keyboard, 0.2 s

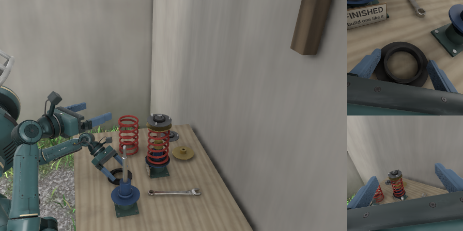R -208 488 859, 65 7 76, 76 -11 -64, 110. L -193 978 1177, 74 57 -36, -43 -1 -90, 90. Base. Camera 1005, 3 49 87, 100 -6 0

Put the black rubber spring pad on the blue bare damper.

L> d2 f5 s1
